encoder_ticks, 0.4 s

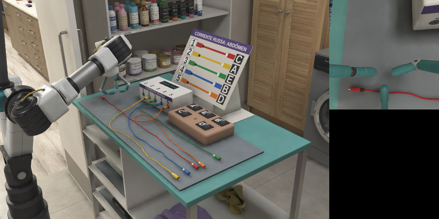R joints 120 -6 -114 70 -71 58 9, 599 257 46, 27 21 -94, -42 -85 -31, 29, tips 0 -21 168, 18 10 168, -18 11 167. Torso joints 251. Base. Camera -175 -1384 832, 49 75 -44, 83 -56 -4
3409,1985,752,2848,1240,2705,2152,29,0,-21,168,18,10,168,-18,11,167,251,0,0,2048

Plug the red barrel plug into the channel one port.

3328,1966,815,2776,1281,2723,1890,29,0,-22,168,18,10,168,-19,11,167,251,0,0,2048
